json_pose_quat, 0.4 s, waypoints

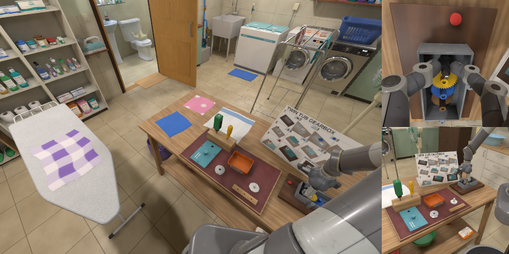R 443 -363 885, 5 -4 -100, 85 -53 6, 12, tips 0 -19 176, 30 124 157, 0 17 178, -30 123 158. Base. Camera 20 169 1680, 69 11 -71, 16 -99 0
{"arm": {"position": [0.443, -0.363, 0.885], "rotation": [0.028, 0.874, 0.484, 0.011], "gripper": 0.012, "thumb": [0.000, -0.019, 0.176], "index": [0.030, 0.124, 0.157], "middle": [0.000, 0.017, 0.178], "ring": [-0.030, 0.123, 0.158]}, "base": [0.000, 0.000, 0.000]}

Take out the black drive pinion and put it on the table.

{"arm": {"position": [0.443, -0.362, 0.928], "gripper": 0.000, "thumb": [0.000, -0.010, 0.173], "index": [0.030, 0.112, 0.168], "middle": [0.000, 0.005, 0.173], "ring": [-0.030, 0.111, 0.167]}}
